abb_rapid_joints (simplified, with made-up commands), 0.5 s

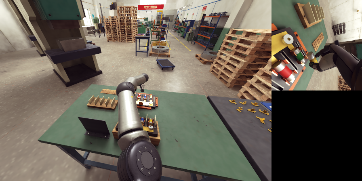R joints 114 61 -79 53 104 -73 -129, 205 -744 935, 0 -34 -94, 100 0 0, 9, tips 13 24 104, 13 53 106, 5 38 53, -9 36 47. Torso joints 771. Base. Head -80 38. Camera 65 -90 1457, 14 -77 -62, -98 -17 0
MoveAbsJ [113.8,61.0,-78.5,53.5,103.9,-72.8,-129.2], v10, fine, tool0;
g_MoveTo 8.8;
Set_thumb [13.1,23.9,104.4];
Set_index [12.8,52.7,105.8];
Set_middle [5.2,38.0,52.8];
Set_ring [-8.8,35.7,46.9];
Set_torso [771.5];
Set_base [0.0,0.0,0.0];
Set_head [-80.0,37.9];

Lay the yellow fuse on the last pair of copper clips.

MoveAbsJ [113.6,61.0,-78.3,53.2,103.8,-72.6,-129.0], v300, fine, tool0;
g_MoveTo 0.0;
Set_thumb [14.5,38.2,100.2];
Set_index [15.7,36.9,99.7];
Set_middle [5.2,37.5,53.2];
Set_ring [-8.8,35.4,47.6];
Set_base [-121.9,20.5,-0.2];
